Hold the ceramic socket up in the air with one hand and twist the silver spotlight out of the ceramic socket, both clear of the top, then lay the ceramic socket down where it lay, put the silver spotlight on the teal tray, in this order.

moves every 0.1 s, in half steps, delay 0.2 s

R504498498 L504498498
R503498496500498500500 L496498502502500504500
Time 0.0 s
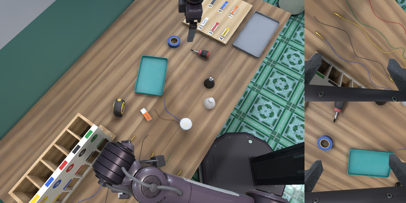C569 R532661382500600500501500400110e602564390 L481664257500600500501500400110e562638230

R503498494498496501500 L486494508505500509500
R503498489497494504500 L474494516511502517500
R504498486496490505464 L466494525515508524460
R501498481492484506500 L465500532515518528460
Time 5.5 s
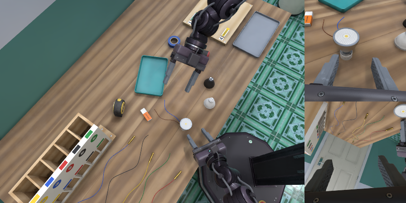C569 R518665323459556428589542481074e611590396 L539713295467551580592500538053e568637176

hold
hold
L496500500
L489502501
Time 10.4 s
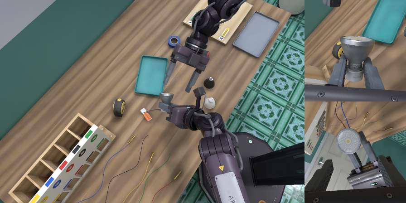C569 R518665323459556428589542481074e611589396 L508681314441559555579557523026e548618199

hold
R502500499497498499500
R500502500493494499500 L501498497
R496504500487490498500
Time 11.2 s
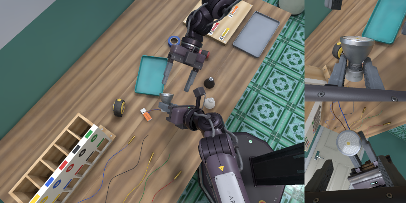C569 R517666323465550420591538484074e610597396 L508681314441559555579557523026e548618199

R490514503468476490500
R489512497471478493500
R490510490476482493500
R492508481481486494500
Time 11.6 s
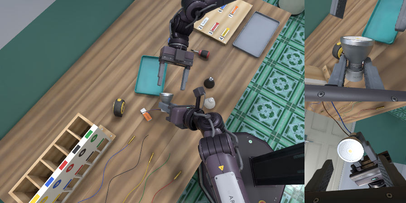C569 R514670325483531407595529492074e599614391 L508681314441559555579557523026e548618199

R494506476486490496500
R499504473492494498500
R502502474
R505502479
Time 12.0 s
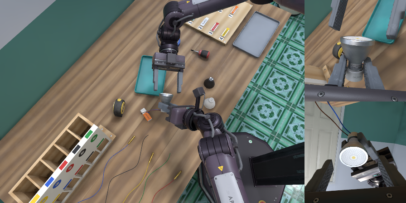C569 R511672322495516401597524499074e585619384 L507681314441559555579557523026e548618199

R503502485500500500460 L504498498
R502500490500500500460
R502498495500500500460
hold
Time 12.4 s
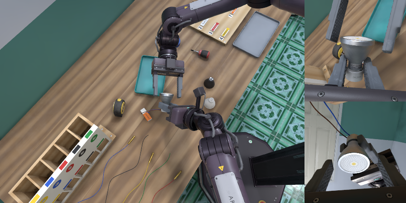C569 R511673318496515401597523499074e584621382 L508681314441559555579557523026e548618199

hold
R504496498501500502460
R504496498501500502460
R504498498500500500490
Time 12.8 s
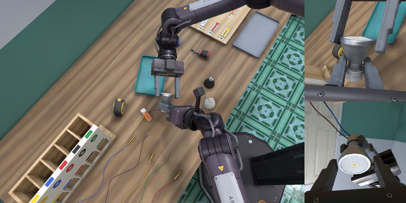C569 R511673318496515401597523499052e584621382 L508681314441559555579557523026e548618199

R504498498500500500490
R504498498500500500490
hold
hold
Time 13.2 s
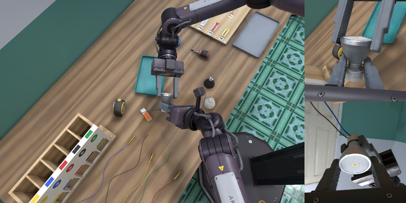C569 R511673318496515401597523499049e584621382 L508681314441559555579557522026e548618199

hold
hold
hold
hold
L501498497500500500515
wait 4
L504498498
hold
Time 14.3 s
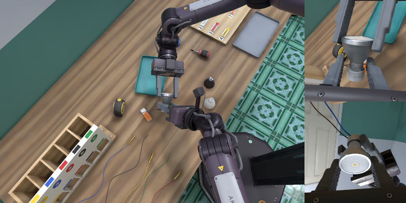C569 R511673318496515401597523499049e584621382 L507681314441559555579557522041e548618199

hold
R504496495503500501500
R504496495505502502500
R506496494509508504500
R508496494516512505500
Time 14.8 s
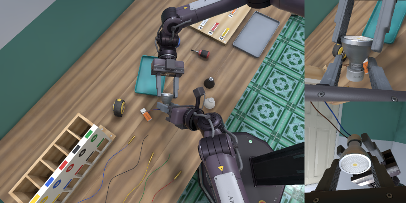C569 R511673318496516401597524500049e584621382 L508681314441559555579557522041e548618199

R508496494521514505500
R507494492522518507500
R507492492524518507500
R508492494524518507500
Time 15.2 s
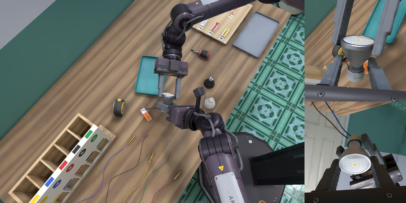C569 R512673317486528405596527494049e593621386 L508681314441559555579557522041e548618199

R506492494524518507500
R508494494524518507500
R508492494524518507500
R506492494522516507500
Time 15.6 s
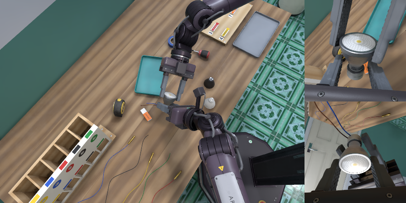C569 R513672315471544415593535487049e603615391 L508681314441559555579557522041e548618199

R506494494517512507500
R505494497512508505500
R505496497505506502500
R502498499
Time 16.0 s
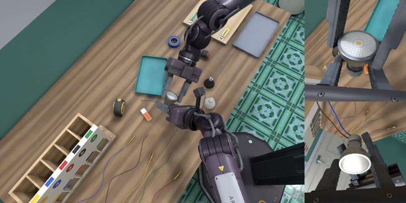C569 R514671314460555426589541482049e608608394 L508681314441559555579557522041e548618199

hold
R504498498
L504498498500500500460
hold
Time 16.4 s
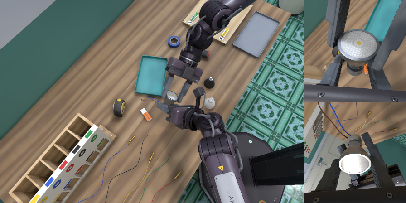C569 R513671315458555428589542481049e608606395 L508681314441559555579557522041e548618199

hold
hold
L501498497
hold
L501498497
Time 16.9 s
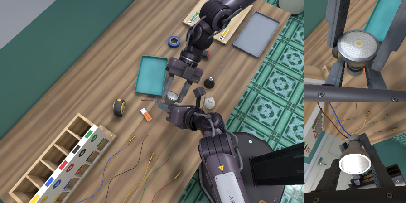C569 R514670315458555428589542481049e608606395 L508681314442560555579557522027e548618199

hold
hold
hold
R504498498504496503500
R504498498507490505500
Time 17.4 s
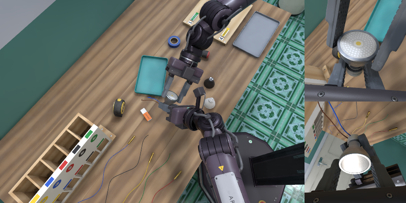C569 R513670315458555428589542481049e608606395 L508681314441560555579557522027e548618199

R505500497512482510500
R506500499516472514500
R506500499521464518500
R506500499524462519500
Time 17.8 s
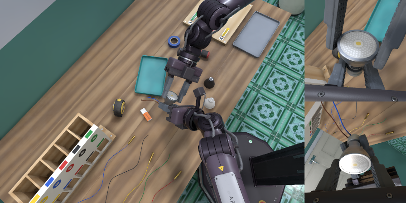C569 R514671314463558427588548493049e607607394 L508681314441559555579557522027e548618199

R506500499524462519500
R506500499524460519500
R506500499524460519500
R504500500524462519500
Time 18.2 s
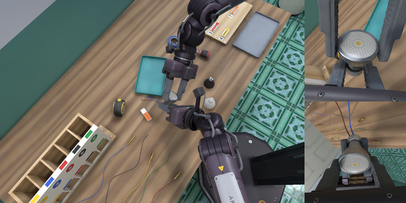C569 R514671315475565428576559527049e602611392 L508681314442560555579557523027e548618199

R504500500524462519500
R504500500523464517500
R504500500518472513500
R504500500512482510500
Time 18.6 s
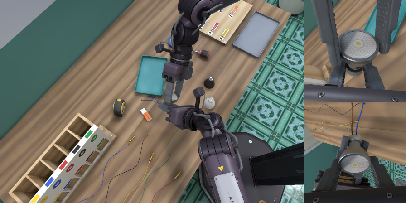C569 R515671315485574435554562557049e595613390 L508681314442560555579556523027e548618199

R504498500507490505500
R504496500 L504498498499500503500
R504492500
R505490502
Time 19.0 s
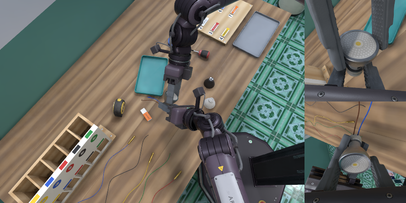C569 R515672315487578439542560568049e592613389 L508681314442560555579557523027e548618199

R508490502
R508490502
R508490502
R508490502
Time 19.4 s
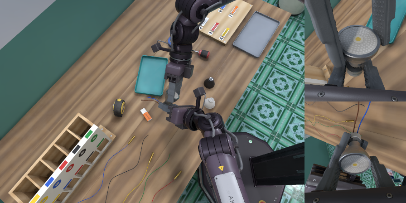C569 R516670316488578439543560568049e592613389 L508681314441559555579557522027e548618199

R507490501
R504492500
hold
hold
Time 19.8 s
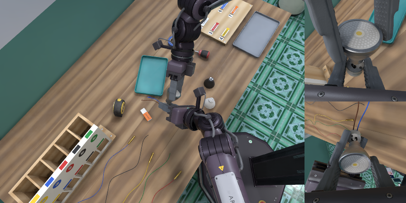C569 R517668317488578439543560568049e593611390 L508681314441559555579557522027e548618199

hold
R504498503500498504500 L503502496502500499500
R502502508501496506500 L504508495504500498500
R496512518502492512500 L512518493508500494500
R489522531507488521500 L522528490512498489500
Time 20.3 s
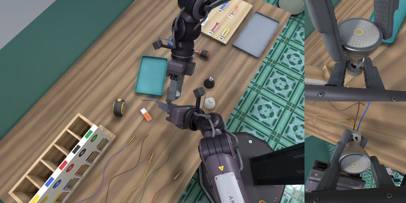C569 R517668317487578439542560568049e594611390 L508681314441559555579557523027e548618199

R483536548511482533500 L534542487520498482500
R479548563514478543500 L541554483524498478500
R476558574517474550500 L549566481529500473500
R474562579521470552500 L553570481530500471500
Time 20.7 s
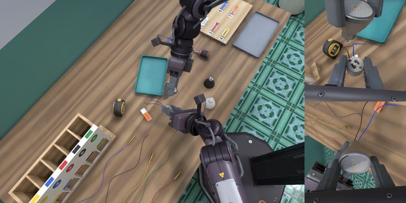C569 R514673324481578441525562574049e597609392 L512688312446559560583547529027e550622195

R476564583524468553500 L552574479529498469500
R477560585528470553500 L547572482527498470500
R480558581530472552500 L541568483521500475500
R484556576530474547500 L531562486515500481500
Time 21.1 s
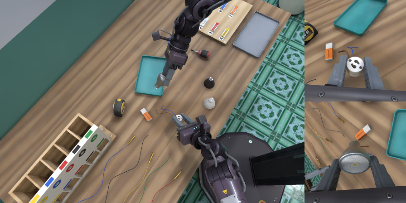C569 R508687342464576446484552584049e603606394 L523703308458555572591521537027e557631189

R489550569529478541500 L520552491511500487500
R491542559526480536500 L513542495508500494500
R494532544521484527500 L506532494
R496522531516490521500 L503522496
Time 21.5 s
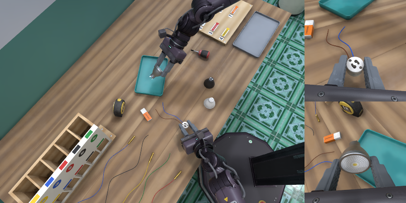C569 R504700359447571453453522586049e605608394 L529717306466551579592501539027e563639189

R500514521510494515500 L502514499
R501506511506496508500 L502508499500500500513
R502502504
hold
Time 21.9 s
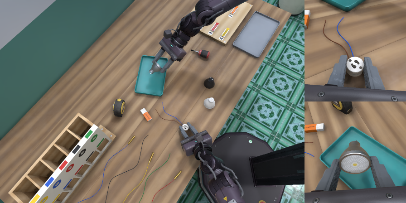C569 R503706367440567457443502582049e606611393 L530723306467550580592500539027e565642191

hold
hold
hold
hold
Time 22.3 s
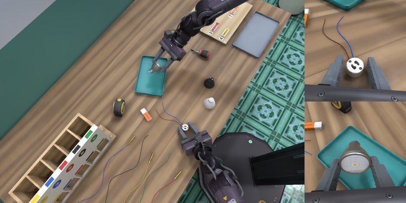C569 R503706368439567457443500582049e605611393 L530724306467550580592500539040e565642191

hold
R496504497 L503496494
R490510498 L505490488
R487520500 L508480482
R483528502 L512470476
R483538502 L515458469
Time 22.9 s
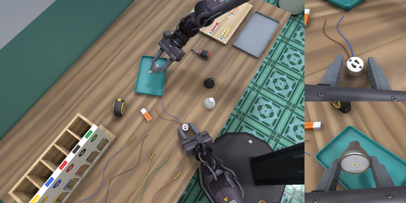C569 R502708368439567457442501582049e604613392 L530723305467551580592500539040e565642190

R485540501 L516444466
R489536501 L516434466
R494528501 L514428467
R500518500 L511432474500500500500
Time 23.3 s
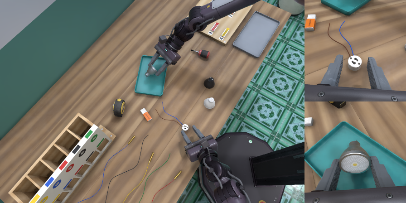C569 R497716369440567457442501582049e599621388 L533714298467551580592500539040e565637180

R502508499 L510442481
R502502499 L507458487
R502500499501500502515 L504474491
hold
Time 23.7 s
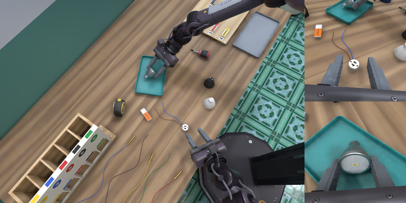C569 R496721369439567457443501582049e597624386 L535699293467551579592500539040e565629170

L504496498
hold
hold
hold
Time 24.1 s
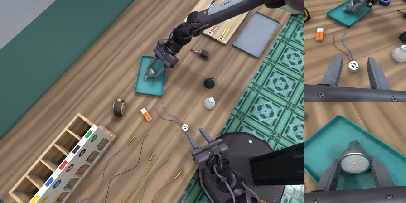C569 R496721369439567457442500582049e597625386 L536696292467551579592500539040e565627168

hold
hold
R504492500
R507484501
R514470504
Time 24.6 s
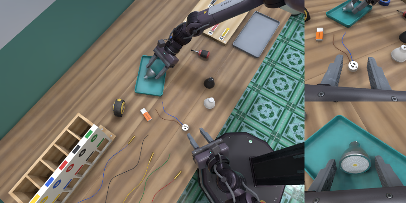C569 R496721369439567457442500582064e597624386 L536696292467551579592500539040e566627168

R518458508
R524444515
R528434514
R529434516
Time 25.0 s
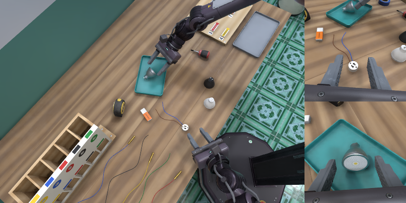C569 R499714371439567457443500582064e600620389 L536696292467551579592500539040e566627168

R525442514
R518456508
R514472504
R508486502
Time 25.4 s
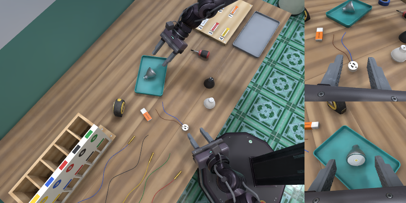C569 R505701375439567458443500582064e607607394 L536696292467551579592500539040e566627168

hold
hold
hold
hold
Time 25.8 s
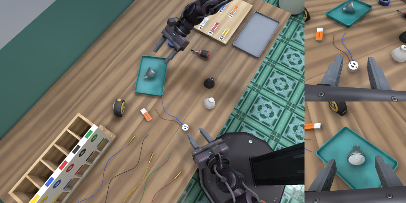C569 R506699375439567457443500582064e608603395 L536696292467551579592500539040e566627168

hold
hold
hold
hold
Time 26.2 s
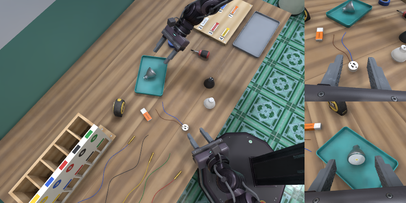C569 R506699375439567457443500582064e608603395 L536696292467551579592500539040e566627168

hold
hold
hold
hold
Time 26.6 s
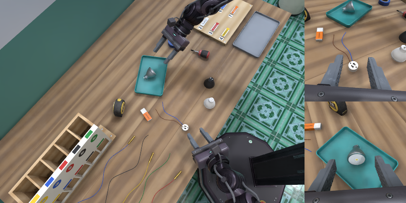C569 R506699375439567457443500582064e608603395 L536696292467551579592500539040e566627168

done
